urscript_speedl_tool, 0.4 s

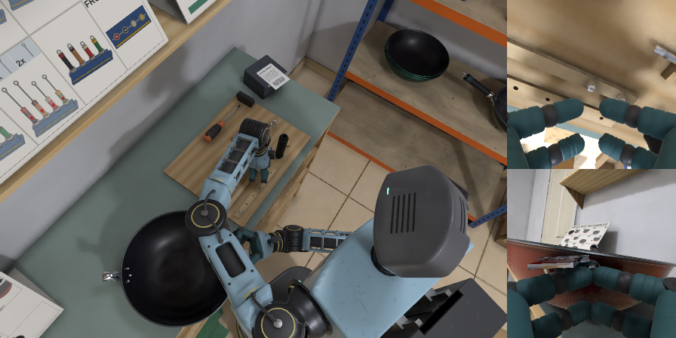R 21 1028 269, -90 -31 -29, -26 -16 95, 0, tips 19 -7 110, 19 8 110, -19 6 110, -19 -7 112. L 120 1051 542, 21 98 -3, 16 0 99, 12, tips 18 14 109, 19 -14 109, -19 -14 109, -19 14 109. Base. Camera 1090, 8 88 46, 100 -9 0

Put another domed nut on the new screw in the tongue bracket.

speedl(in_tool([0.000, 0.000, 0.000, 0.00, 0.00, 0.00]), a=5) # right
rq_move(255) # right
set_thumb([0.000, 0.000, 0.000]) # right
set_index([0.000, 0.000, 0.000]) # right
set_middle([0.000, 0.000, 0.000]) # right
set_ring([0.000, 0.000, 0.000]) # right
speedl(in_tool([0.008, 0.001, 0.032, -0.02, 0.00, -0.09]), a=5) # left
rq_move(228) # left
set_thumb([0.000, 0.000, 0.000]) # left
set_index([0.000, 0.000, 0.000]) # left
set_middle([0.000, 0.000, 0.000]) # left
set_ring([0.000, 0.000, 0.000]) # left
set_base([0.000, 0.000, 0.000])
